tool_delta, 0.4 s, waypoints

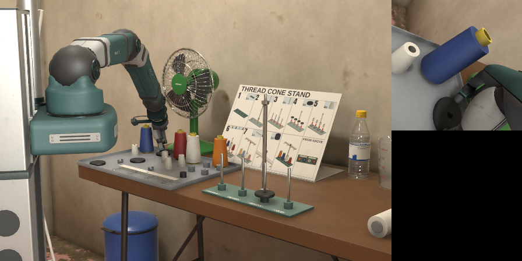R -126 474 2086, 17 98 0, 0 0 100, 33, tips 14 12 125, 15 78 126, 6 44 68. Base. Camera 1233, 0 19 98, 100 0 0

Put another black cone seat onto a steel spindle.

R513487498501500498485t501505500i500495500m500500500 B500500500
